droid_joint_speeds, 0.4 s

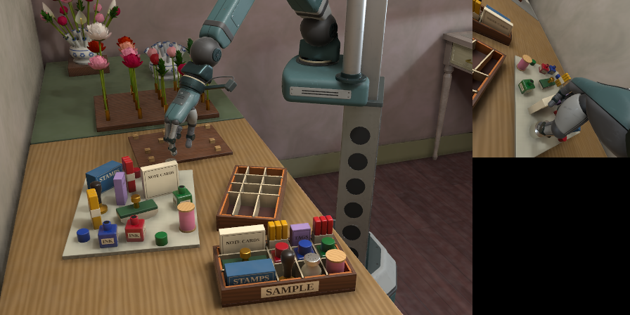R joints -66 39 92 11 -4, 310 606 113, 5 1 -100, 35 94 3, 23, tips 15 20 124, 16 72 125, 7 44 74. Torso joints 618. Base. Camera -133 1672 637, 25 -86 -44, -96 -26 -2

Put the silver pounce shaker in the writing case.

[0.15, 0.08, -0.09, 0.07, 0.15, 0.84, -0.002, 0.003, 0.003, -0.002, -0.002, 0.000, -0.002, 0.000, 0.001, 0.000, 0.000, 0.000, 0.000]
